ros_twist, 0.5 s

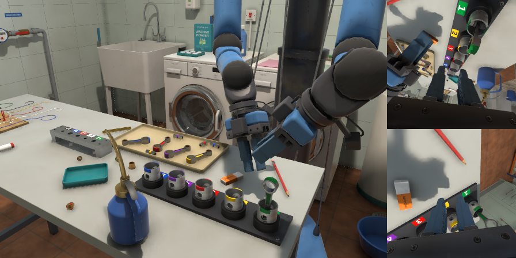R 460 141 72, 28 44 -85, -9 89 44, 22. L 540 198 164, 1 -64 -77, 97 19 -15, 26. Base. Camera 1036 437 441, -70 -59 -40, -64 77 0

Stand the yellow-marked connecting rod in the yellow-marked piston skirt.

right_twist: {linear: {x: -0.100, y: -0.243, z: 0.013}, angular: {x: -0.60, y: -0.08, z: -0.37}}
right_gripper: {position: 0.022}
left_twist: {linear: {x: -0.079, y: -0.244, z: -0.020}, angular: {x: -0.48, y: 0.97, z: 0.19}}
left_gripper: {position: 0.026}
cmd_vel: {linear: {x: 0.000, y: 0.000}, angular: {z: 0.000}}
